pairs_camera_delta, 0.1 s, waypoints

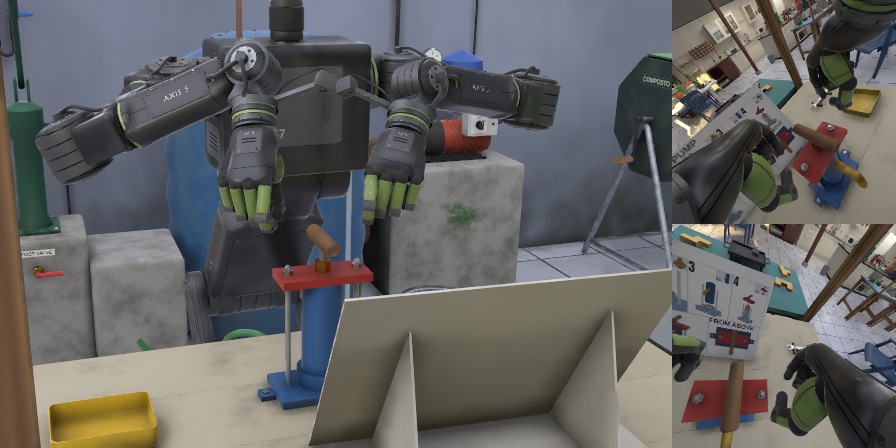R -82 7 1170, 17 92 36, -16 38 -91, 9, tips 17 29 106, 18 63 107, 6 43 74, -10 40 66, -21 39 59. L 47 1 1213, -21 95 24, 18 -21 96, 12, tips 17 -27 106, 17 -65 108, 6 -44 75, -10 -40 66, -21 -39 59. Base. Camera 612, 1 -95 -30

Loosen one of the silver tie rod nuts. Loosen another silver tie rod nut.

R: position x=+8 y=+9 z=+5 rotation rx=-0.2 ry=+0.8 rz=-0.2 grip=-2 thumb thumb_x=+1 thumb_y=+0 thumb_z=+1 index index_x=-1 index_y=+2 index_z=+1 middle middle_x=+0 middle_y=+0 middle_z=+0 ring ring_x=+0 ring_y=+0 ring_z=+0 little little_x=+1 little_y=+0 little_z=+0 | L: position x=-6 y=+10 z=+1 rotation rx=+0.1 ry=-0.6 rz=-0.1 grip=-4 thumb thumb_x=+0 thumb_y=-3 thumb_z=-1 index index_x=+1 index_y=+5 index_z=-2 middle middle_x=+0 middle_y=+0 middle_z=-1 ring ring_x=+0 ring_y=-1 ring_z=-1 little little_x=+1 little_y=+1 little_z=+0 | base forward=+0 left=-1 turn_left=+0.0
